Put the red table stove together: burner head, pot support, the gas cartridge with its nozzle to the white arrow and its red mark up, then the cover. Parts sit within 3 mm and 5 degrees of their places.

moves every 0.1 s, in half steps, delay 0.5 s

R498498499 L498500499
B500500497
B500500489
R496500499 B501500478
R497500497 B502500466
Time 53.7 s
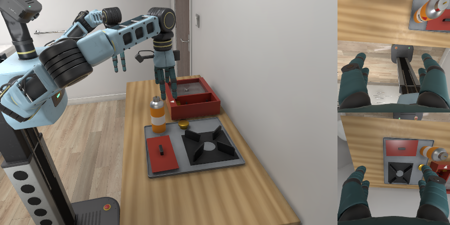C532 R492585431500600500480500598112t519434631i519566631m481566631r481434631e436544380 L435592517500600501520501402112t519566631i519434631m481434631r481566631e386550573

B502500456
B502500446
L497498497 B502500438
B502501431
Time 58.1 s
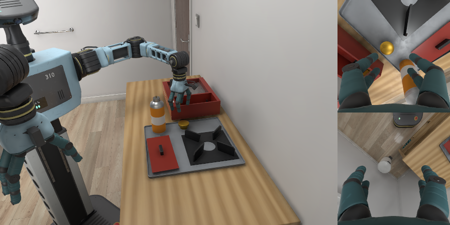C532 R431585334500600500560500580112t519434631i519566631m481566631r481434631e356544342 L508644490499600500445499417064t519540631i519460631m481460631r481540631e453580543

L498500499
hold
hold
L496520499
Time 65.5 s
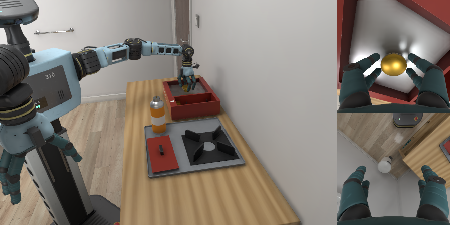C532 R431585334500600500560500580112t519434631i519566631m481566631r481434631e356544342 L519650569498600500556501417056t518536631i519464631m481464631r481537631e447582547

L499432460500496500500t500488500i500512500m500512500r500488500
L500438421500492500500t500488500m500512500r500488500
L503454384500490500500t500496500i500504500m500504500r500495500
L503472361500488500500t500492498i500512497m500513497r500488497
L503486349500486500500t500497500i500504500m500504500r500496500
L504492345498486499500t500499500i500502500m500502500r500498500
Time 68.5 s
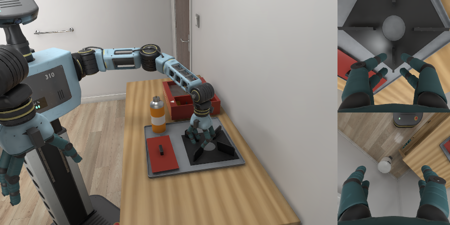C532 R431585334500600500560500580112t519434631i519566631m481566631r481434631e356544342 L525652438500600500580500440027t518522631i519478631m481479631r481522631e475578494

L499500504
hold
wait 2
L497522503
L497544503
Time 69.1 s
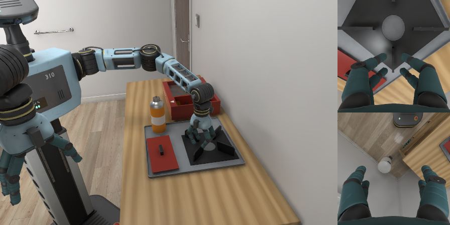C532 R431585334500600500560500580112t519434631i519566631m481566631r481434631e356544342 L525652438500600500580500440027t518522631i519478631m481479631r481522631e475578494

L497560503500498500500
L497556503
L498538501
L498518501501500498500
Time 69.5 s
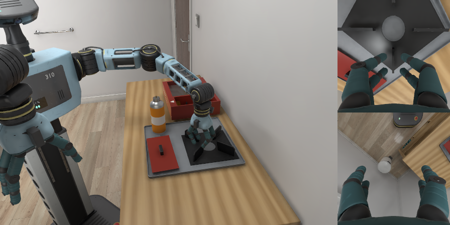C532 R431585334500600500560500580112t519434631i519566631m481566631r481434631e356544342 L525653439500600500580500440027t518522631i519478631m481479631r481522631e475579494

hold
Lt500495500i500504500m500505500r500496500
hold
Lt500495500i500504500r500496500
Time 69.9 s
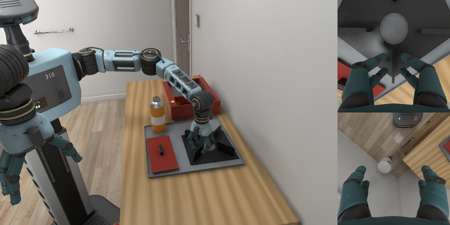C532 R431585334500600500560500580112t519434631i519566631m481566631r481434631e356544342 L525662439499600500580500440027t518522631i519478631m481479631r481522631e475583493

Lt500495500i500504500m500505500r500496500
Lt500495500i500504500m500505500r500496500
Lt500495500i500504500m500505500r500496500
Lt500495500i500504500m500505500r500496500
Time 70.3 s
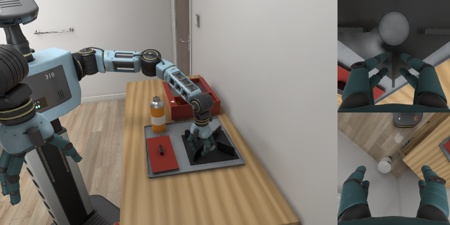C532 R431585334500600500560500580112t519434631i519566631m481566631r481434631e356544342 L525663439500600500580500440022t518519631i519480631m481481631r481520631e475583492

Lt500495500i500504500m500505500r500496500
Lt500495500i500504500m500505500r500496500
Lt500497500i500504500m500502500r500496500
Lt500500499i500504500m500500499r500496500
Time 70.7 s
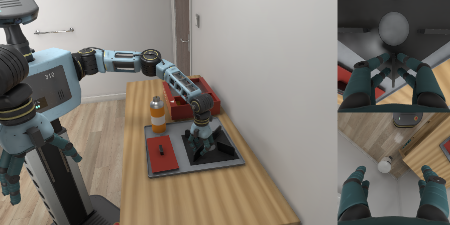C532 R431585334500600500560500580112t519434631i519566631m481566631r481434631e356544342 L525663439500600500580500440012t518513631i519485631m481487631r481515631e475583492

Li500504500m500500499r500496500
Lt500500499i500499500r500498500
Lt500487495i500515493m500518492r500486493
Lt500477488i500530481m500532481r500471481
Lt500471481i500539469m500540469r500462469
Lr500463471
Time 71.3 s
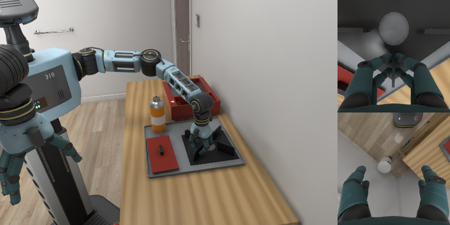C532 R431585334500600500560500580112t519434631i519566631m481566631r481434631e356544342 L525663439500600500580500440001t518508631i519491631m481491631r481508630e475583492

Lt500473482r500464471
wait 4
L496496501
hold
hold
hold
L496468501
L496438505
L493406529
L489388559
L483392595
L479408621
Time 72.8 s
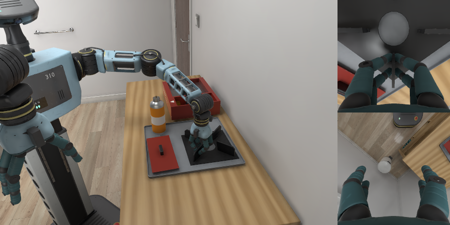C532 R431585334500600500560500580112t519434631i519566631m481566631r481434631e356544342 L525662439500600500580500440000t518507630i519492630m481492630r481507630e475583493

L476430639
L476446647
L474460651
L476468653504498499500
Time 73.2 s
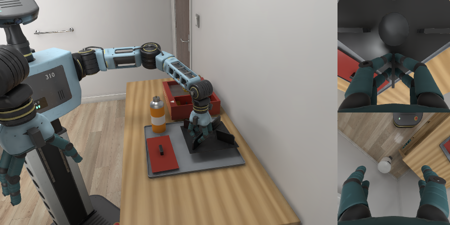C532 R431585334500600500560500580112t519434631i519566631m481566631r481434631e356544342 L524644450500600499580499440000t518507630i519492630m481492630r481507630e474576505

L475474655
L473478655t500474483i500538469m500538470
L473484655
L473488657
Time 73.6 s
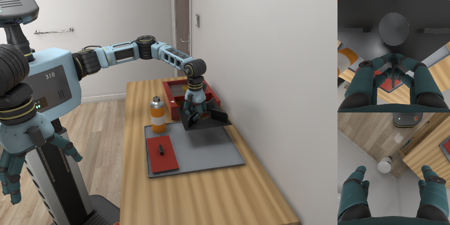C532 R431585334500600500560500580112t519434631i519566631m481566631r481434631e356544342 L521636471500600499580499440000t518507630i519492630m481492630r481507630e466574526

L475492657e428534554
L475494657e432534547
L475500655504498499500e432538539
L473504655e441530531
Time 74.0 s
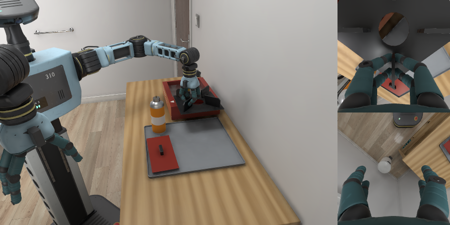C532 R431585334500600500560500580112t519434631i519566631m481566631r481434631e356544342 L517633498501600500581499441000t518507630i519492630m481492630r481507630e453578542

L474508653
L474510647
L479510621
L482510591
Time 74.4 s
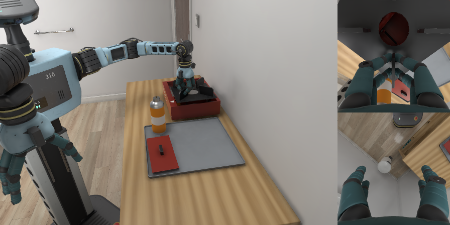C532 R431585334500600500560500580112t519434631i519566631m481566631r481434631e356544342 L513632524501600500581499441000t518507630i519492630m481492630r481507630e441584551

L489504553
hold
L496496507503500497500
hold
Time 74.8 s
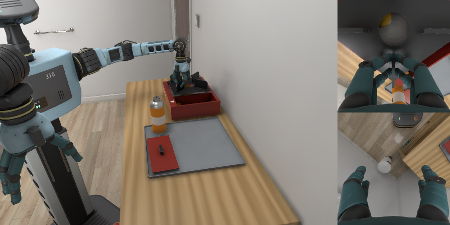C532 R431585335500600500560500580112t519434631i519566631m481566631r481434631e356544342 L509635551500600500581500442000t518507630i519492630m481492630r481507630e433587555

L498496499503500497500
hold
hold
L499500498499502504500
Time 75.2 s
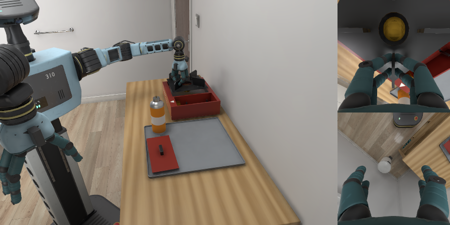C532 R431585334500600500560500580112t519434631i519566631m481566631r481434631e356544342 L508636555500600500581500442000t518507630i519492630m481492630r481507630e431588556

L499506498496502507500
L499512498496502507500
L498514499
L501510504
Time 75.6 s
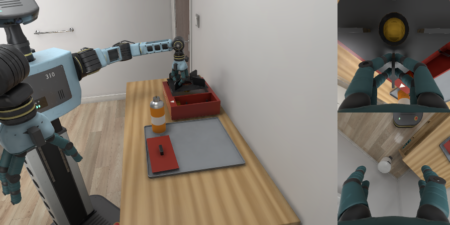C532 R431585335500600500560500580112t519434631i519566631m481566631r481434631e356544342 L509636555501600501581500442000t518507630i519492630m481492630r481507630e431588556

L502506507
L501506504
L498510501506500495500t500474484i500538468m500538471
L496518499508500494500
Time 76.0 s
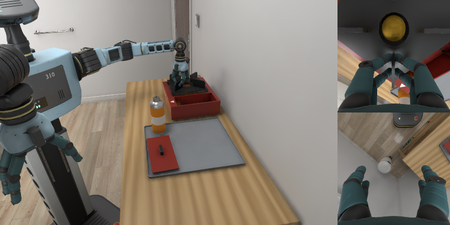C532 R431585334500600500560500580112t519434631i519566631m481566631r481434631e356544342 L509638555497600498581502441000t518507630i519492630m481492630r481507630e434587555

L495524496510500493500
L495528496508500494500e489512503
L495528496506500495500
L495522496
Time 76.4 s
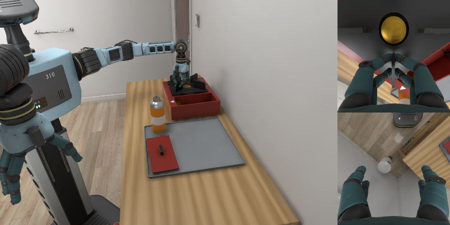C532 R431585334500600500560500580112t519434631i519566631m481566631r481434631e356544342 L509640556497600498581502441000t518507630i519492630m481492630r481507630e434587555

L494516498503500497500
L494508498
hold
hold
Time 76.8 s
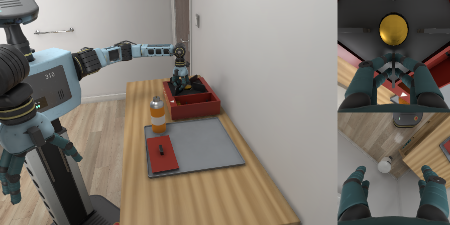C532 R431585334500600500560500580112t519434631i519566631m481566631r481434631e356544342 L509645555500600503581502441000t518507630i519492630m481492630r481507630e432588555

hold
L498498499500500500500t500480489i500532478m500531480r500471480
Lt500493497i500512494m500511495r500489495
Lt500501500i500499500m500499500r500501500
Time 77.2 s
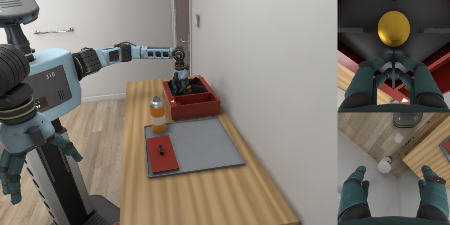C532 R431585334500600500560500580112t519434631i519566631m481566631r481434631e356544342 L509648555500600503581502441000t518507630i519492630m481492630r481507630e432589555

Lt500503500i500497500m500497500r500503500
Lt500505500i500495500m500495500r500505500
Lt500509500i500492500m500492500r500509500
Lm500492500r500508501
Li500496500m500495500
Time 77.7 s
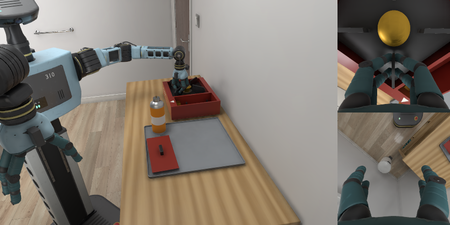C532 R431585334500600500560500580112t519434631i519566631m481566631r481434631e356544342 L509648555500600503581502441001t518508631i519490631m481491631r481508630e432588555

L498494499m500498500
L498474499
L496446499t500507500i500493500m500494500r500507500
L494410492500506500500t500519500i500481500m500482500r500519500
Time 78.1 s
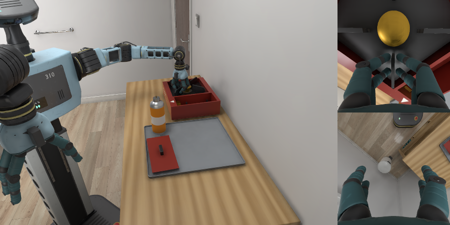C532 R431585334500600500560500580112t519434631i519566631m481566631r481434631e356544342 L509648555500600503581502441016t518516631i519484631m481484631r481515630e432588555

L489384480500514500500t500529500i500471500m500471500r500530500e500496500
L478376456500530500500i500475500r500525500
L466384432499546502500t500514500e497484503
L454402407499562502500e490470507
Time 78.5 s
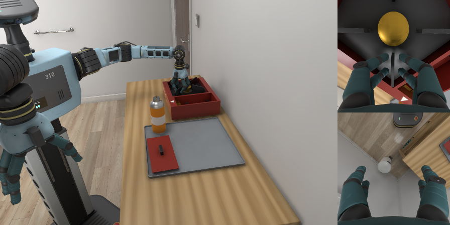C532 R431585334500600500560500580112t519434631i519566631m481566631r481434631e356544342 L509645555500600503581502441021t518519631i519481631m481481631r481519631e432588555

L447422391499572504500e487460509
L442442379499578504500e490458507
Re504498501 L442456372497580503500e495456503
L439468367497580503500e502458499
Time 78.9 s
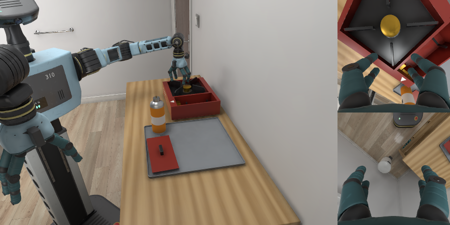C532 R431585334500600500560500580112t519434631i519566631m481566631r481434631e356544342 L506625549502600503572501430076t518547631i519455631m481455631r481545631e431587556

L437478367496580505500
L436488364496578505500
L436498364496574505500
L437506365497568503500
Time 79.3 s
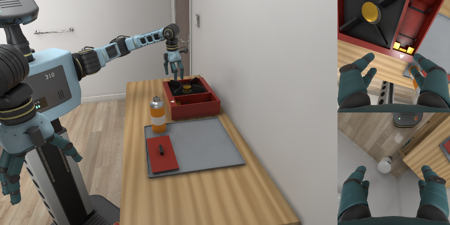C532 R431585334500600500560500580112t519434631i519566631m481566631r481434631e356544342 L498614530502600503535502407080t518548631i519452631m481452631r481548631e429580557

L441512374497558503500
L451516398497542503500
L462516424498526501500
L476510455498512501500
